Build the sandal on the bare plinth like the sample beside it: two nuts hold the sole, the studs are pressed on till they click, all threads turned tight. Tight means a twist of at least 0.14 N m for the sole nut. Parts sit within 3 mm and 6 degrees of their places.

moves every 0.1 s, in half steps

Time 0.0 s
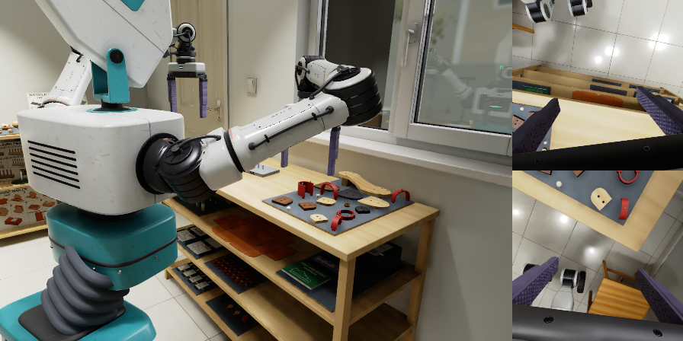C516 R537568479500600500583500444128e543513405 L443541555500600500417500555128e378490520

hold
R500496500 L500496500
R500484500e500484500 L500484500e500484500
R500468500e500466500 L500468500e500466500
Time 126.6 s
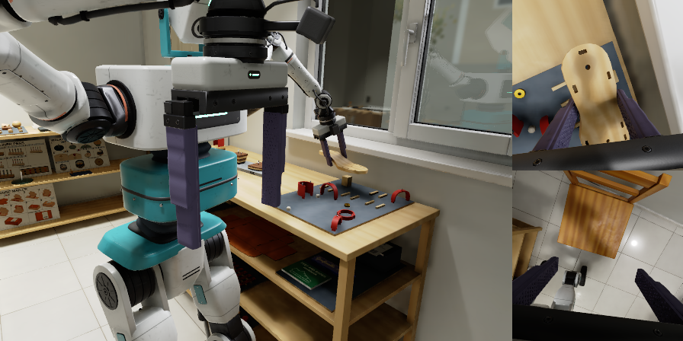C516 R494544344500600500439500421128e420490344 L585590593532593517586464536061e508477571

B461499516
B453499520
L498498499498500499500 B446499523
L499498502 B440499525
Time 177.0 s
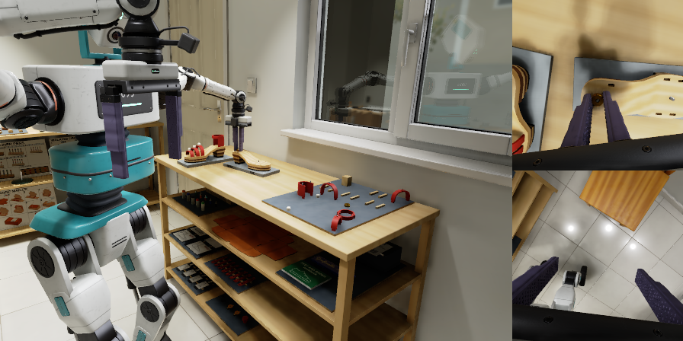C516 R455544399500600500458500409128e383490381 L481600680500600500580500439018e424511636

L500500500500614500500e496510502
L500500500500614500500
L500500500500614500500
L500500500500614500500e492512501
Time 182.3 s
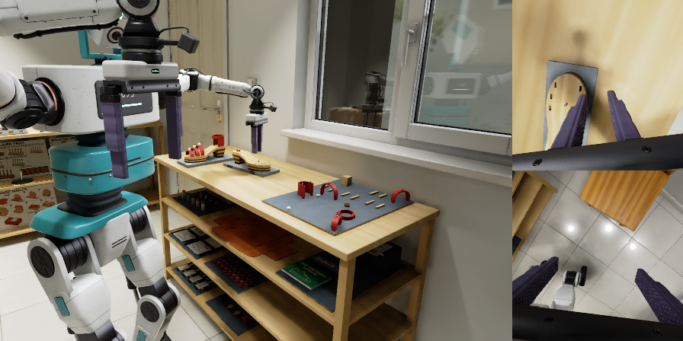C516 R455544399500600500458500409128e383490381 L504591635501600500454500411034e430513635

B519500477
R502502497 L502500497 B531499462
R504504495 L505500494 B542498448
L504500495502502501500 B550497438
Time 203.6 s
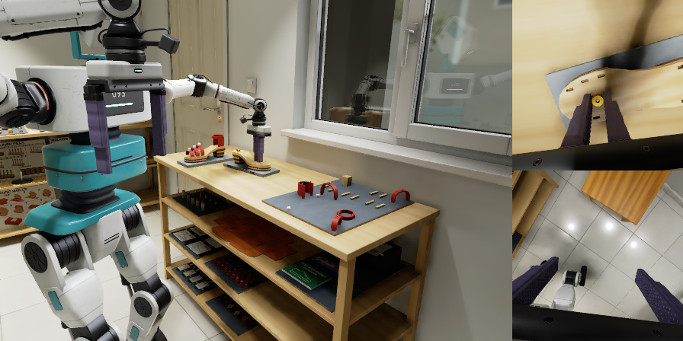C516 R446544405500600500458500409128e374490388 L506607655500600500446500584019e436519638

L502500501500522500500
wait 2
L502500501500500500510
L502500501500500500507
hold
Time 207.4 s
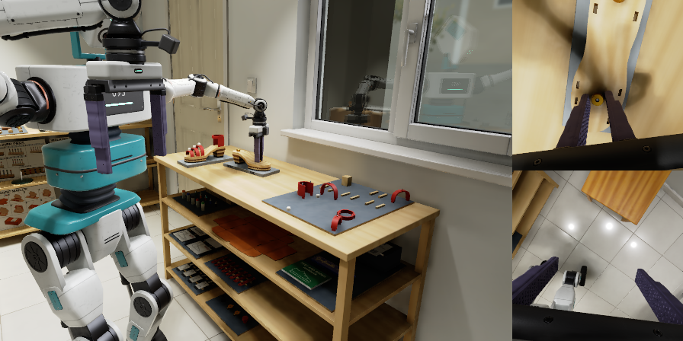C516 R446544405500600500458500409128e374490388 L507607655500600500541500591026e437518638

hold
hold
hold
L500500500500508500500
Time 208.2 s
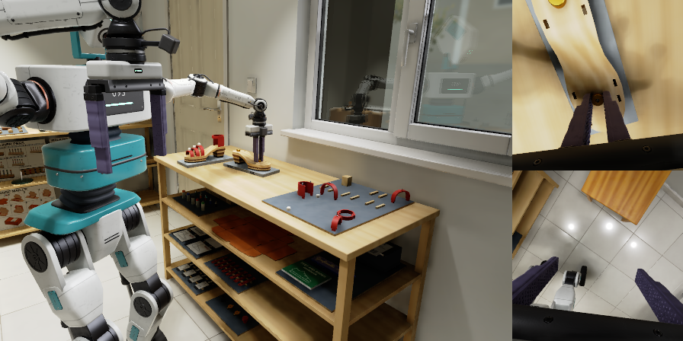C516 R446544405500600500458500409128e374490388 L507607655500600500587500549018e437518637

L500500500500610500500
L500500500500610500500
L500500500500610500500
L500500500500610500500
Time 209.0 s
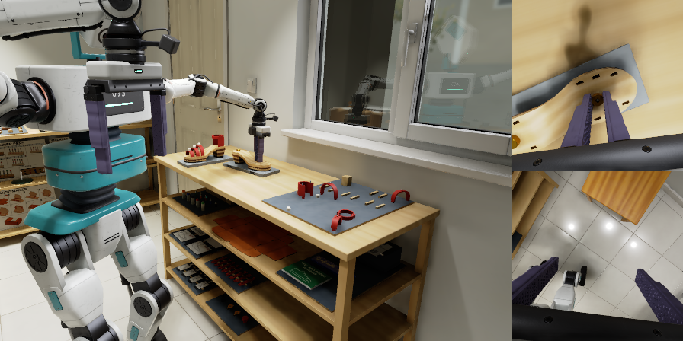C516 R446544405500600500458500409128e374490388 L507607655500600500541500409018e437518638

L500500500500610500500
L500500500500610500500
L500500500500610500500
L500500500502610501500
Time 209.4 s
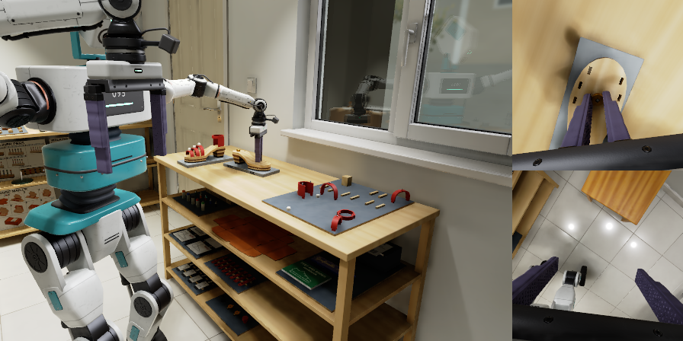C516 R446544405500600500458500409128e374490388 L507607655500600500461500408018e436519638

L500500500502610501500
L500500500500610500500
L500500500500610500500
L500500500500610500500
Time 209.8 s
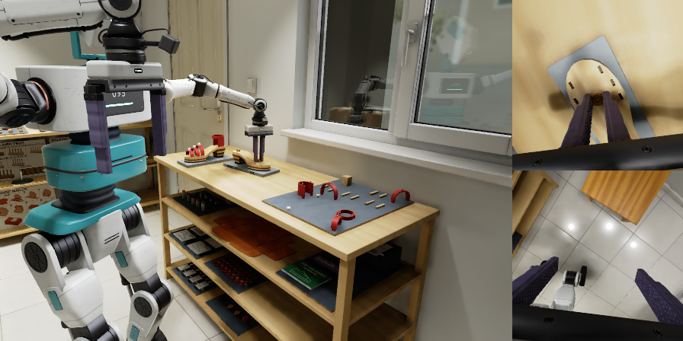C516 R446544405500600500458500409128e374490388 L507607655500600500410500457018e437519638

L500500500500610500500
L500500500500610500500
L500500500500610500500
L500500500500610500500
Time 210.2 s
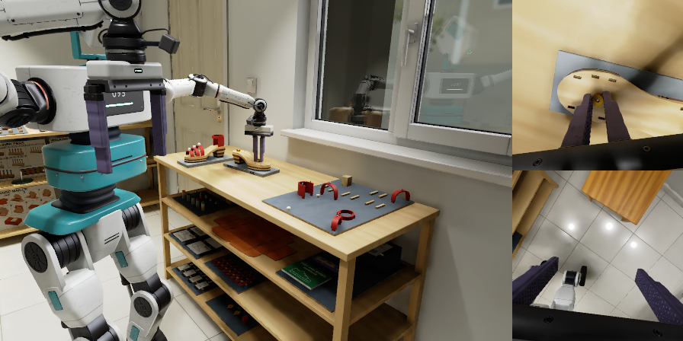C516 R446544405500600500458500409128e374490388 L507607655500600500412500547018e437518638

L500500500500610500500e498506503
L500500500500604500500
L500500500500566500500
hold
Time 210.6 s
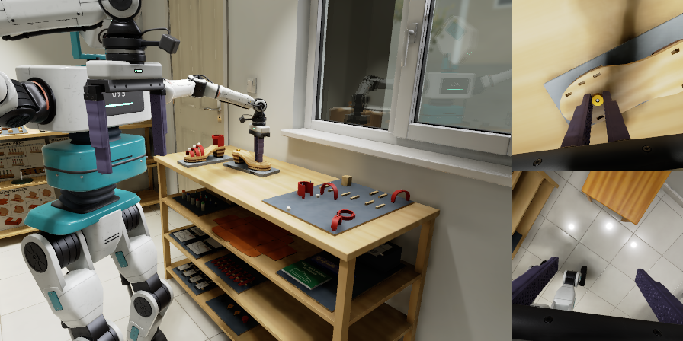C516 R446544405500600500458500409128e374490388 L507608655500600500453500588018e436519638

hold
hold
L500500500500500500510
L500500500500500500507
hold
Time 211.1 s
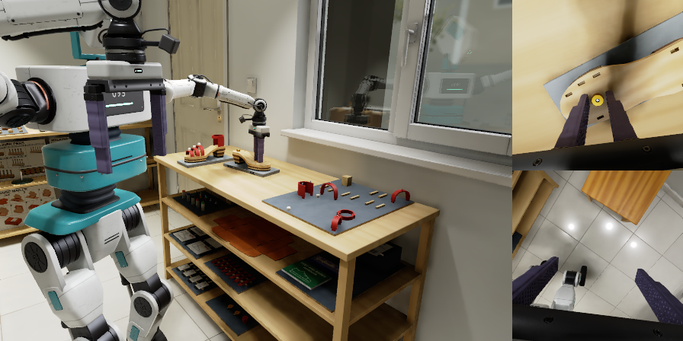C516 R446544405500600500458500409128e374490388 L507608655500600500454500589028e436519638

hold
L500500500500476500500
L500500500500432500500
L500500500500400500500
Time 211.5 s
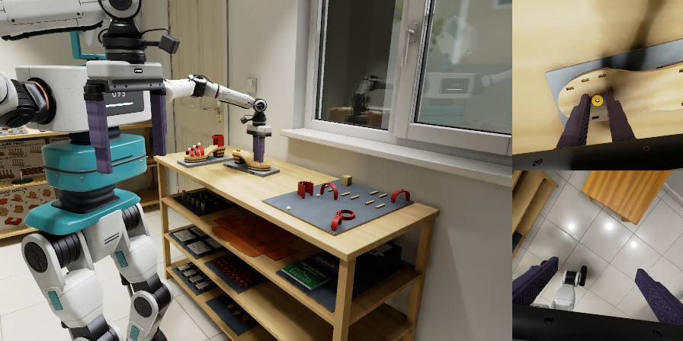C516 R446544405500600500458500409128e374490388 L507607655500600500428500569025e436519638

L500500500500390500500
L500500500500390500500
L500500500500390500500
L500500500500390500500
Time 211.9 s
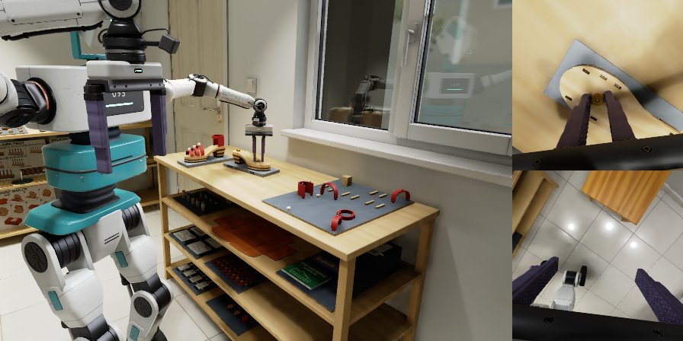C516 R446544405500600500458500409128e374490388 L506608655500600500400500493025e437519638

L500500500500390500500
L500500500500390500500
L500500500500390500500e498504503
L500500500501390498500
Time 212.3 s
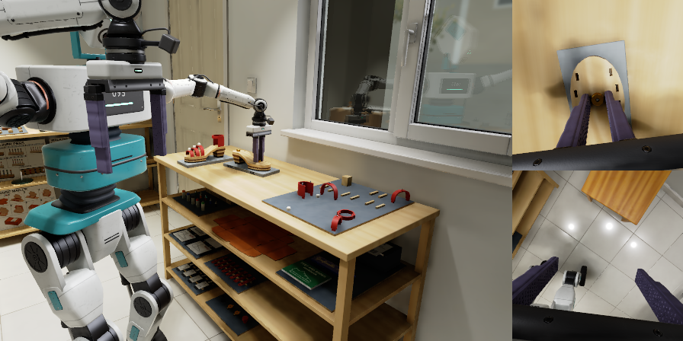C516 R446544405500600500458500409128e374490388 L507607655500600500438500421025e437519638

L501500498501390498500
L500500500500390500500
L500500500498390499500
L500500500500390500500
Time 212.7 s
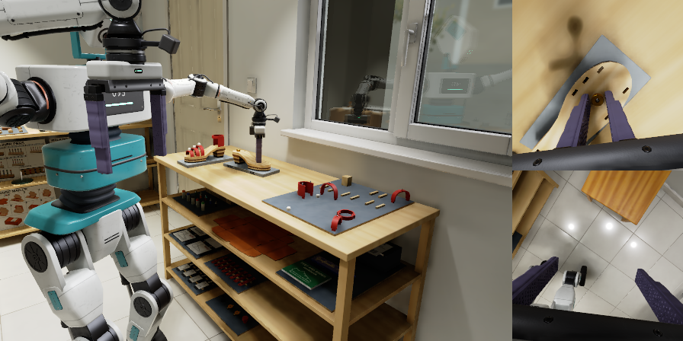C516 R446544405500600500458500409128e374490388 L507608655500600500516500401025e437518638

L500500500500390500500
L500500500500390500500
L500500500500390500500
L500500500500390500500e498504503
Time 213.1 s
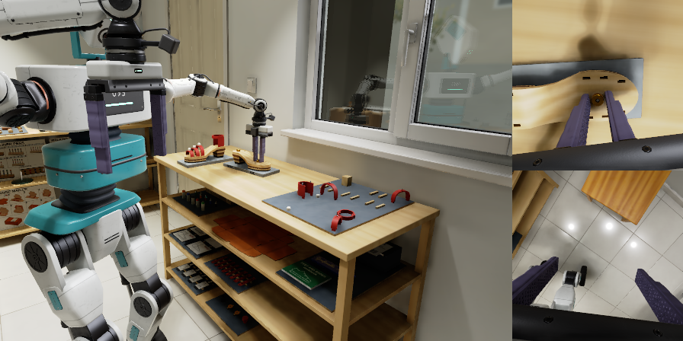C516 R446544405500600500458500409128e374490388 L507608655500600500584500446025e437518637

L500500500500390500500
L500500500500390500500
L500500500500390500500
L500500500500390500500
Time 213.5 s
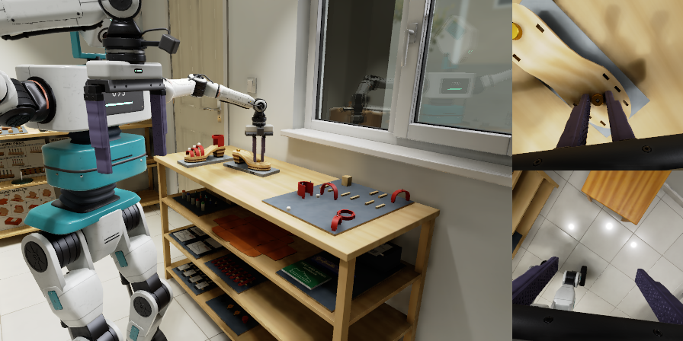C516 R446544405500600500458500409128e374490388 L507608655500600500599500515025e437518638

L500500500500390500500
L500500500500390500500
L500500500500390500500
L500500500500416500475
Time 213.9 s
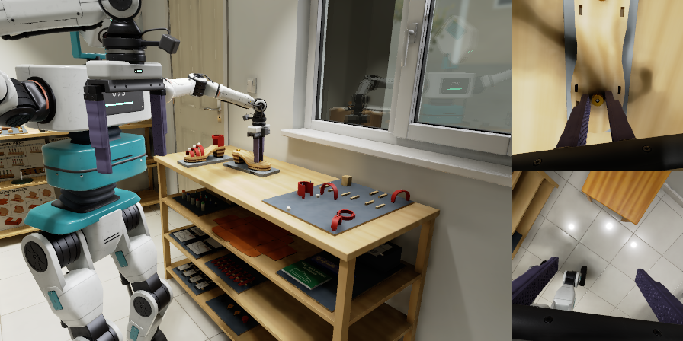C516 R446544405500600500458500409128e374490388 L507608655500600500549500587025e437518638

L500500500500460500500
hold
L500500500500498500500
hold
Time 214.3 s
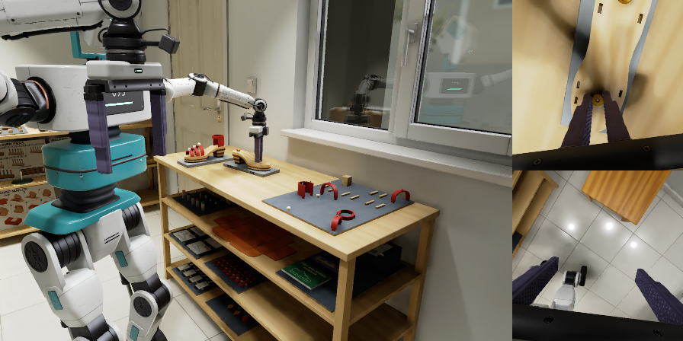C516 R446544405500600500458500409128e374490388 L507608655500600500539500592018e437518637

hold
L500500500500526500500
L500500500500570500500
L500500500500600500500e500506503
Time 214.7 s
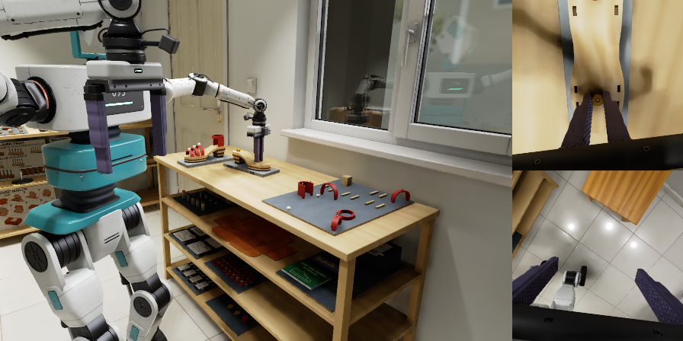C516 R446544405500600500458500409128e374490388 L507608655500600500560500580018e437518637

L499500502502608501500
L500500500502610501500
L499500502500610500500
L500500500500610500500
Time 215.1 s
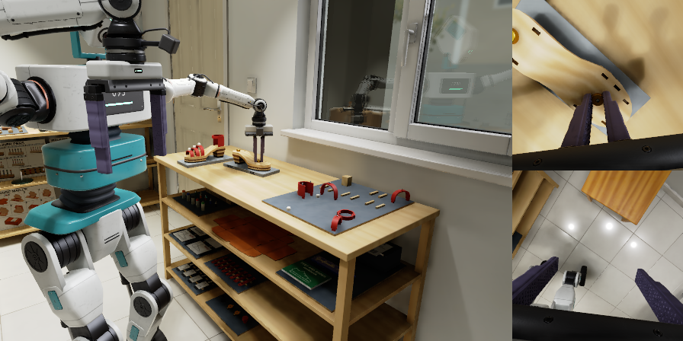C516 R446544405500600500458500409128e374490388 L507608655500600500600500510018e437518638

L500500500500610500500
L500500500500610500500
L500500500502610501500
L500500500502610501500
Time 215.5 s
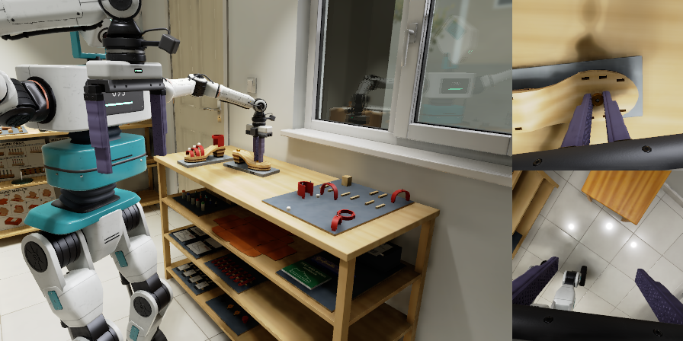C516 R446544405500600500458500409128e374490388 L507608655500600500575500433018e437518638

L500500500500610500500
L500500500500610500500e498508503
L500500500500610500500
L500500500500610500500
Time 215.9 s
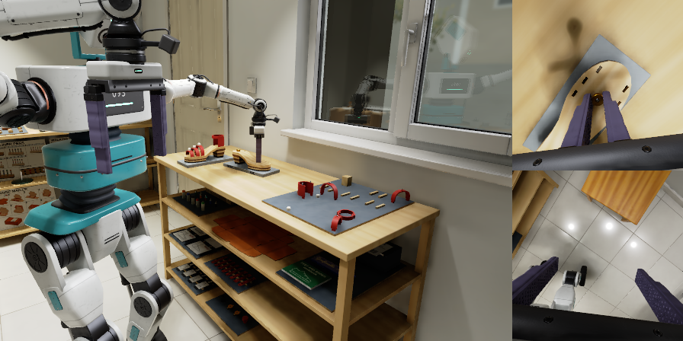C516 R446544405500600500458500409128e374490388 L507608655500600500501500400018e436519638

L500500500500610500500
L500500500500610500500
L500500500500610500500
L500500500502612501500
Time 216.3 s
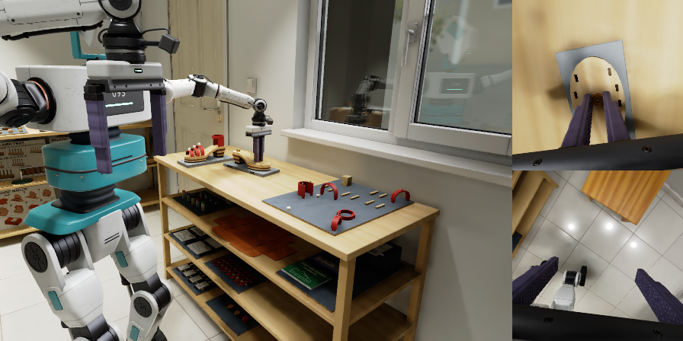C516 R446544405500600500458500409128e374490388 L507608655500600500420500440018e437519638

L500500500502612501500
L500500500500610500500
L500500500500610500500
L500500500500610500500
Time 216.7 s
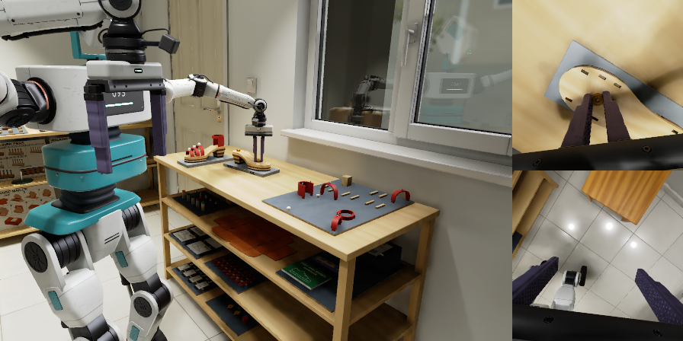C516 R446544405500600500458500409128e374490388 L507608655500600500402500519018e437519638

L500500500500610500500
L500500500500610500500
L500500500500610500500
L500500500500584500500e498506503
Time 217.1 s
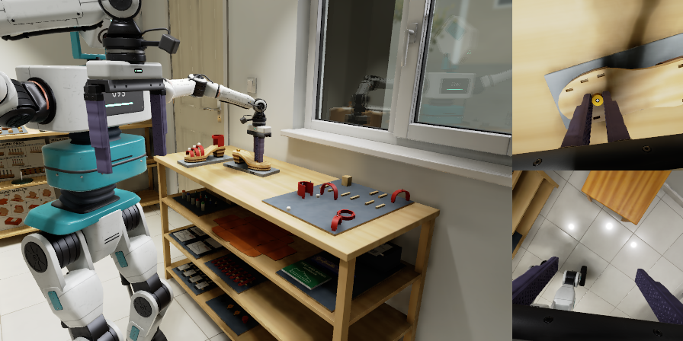C516 R446544405500600500458500409128e374490388 L507608655500600500446500584018e437518638

L500500500500540500500
hold
L500500500500502500500
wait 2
L500500500500500500510
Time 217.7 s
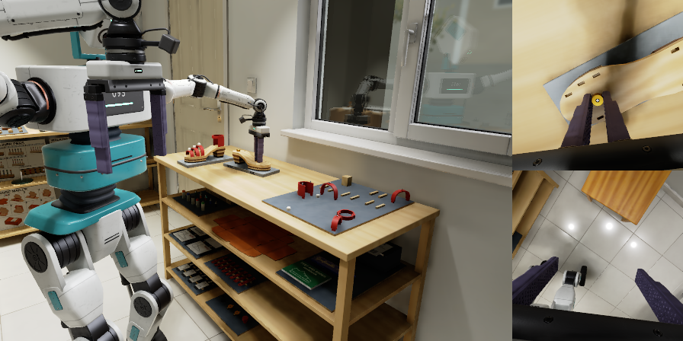C516 R446544405500600500458500409128e374490388 L507608655500600500455500589018e436519638

L500500500500500500508
hold
hold
L500500500500474500500
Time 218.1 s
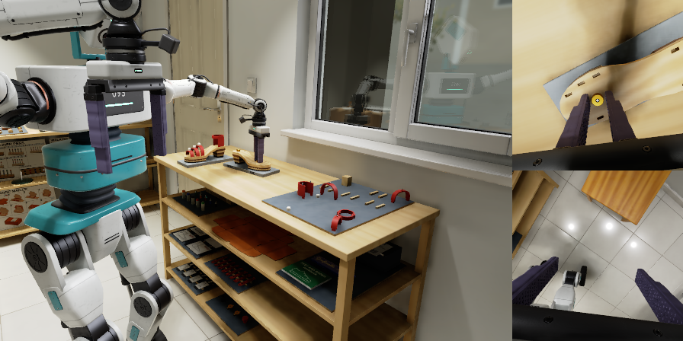C516 R446544405500600500458500409128e374490388 L507608655500600500455500589026e436519638

L500500500500430500500
L500500500500400500500
L500500500500392500500
L500500500500390500500
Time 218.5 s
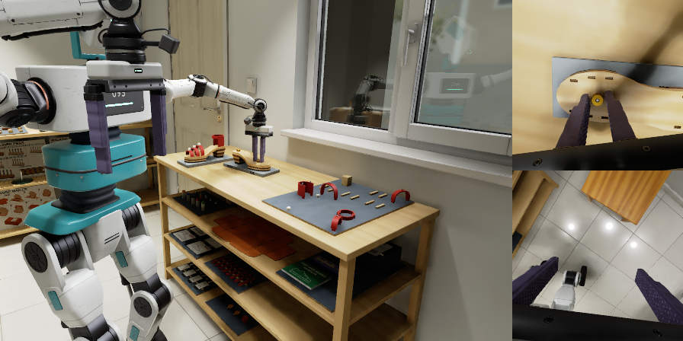C516 R446544405500600500458500409128e374490388 L507608655500600500410500543026e437519638

L500500500500390500500
L500500500500390500500
L500500500500390500500
L500500500500390500500
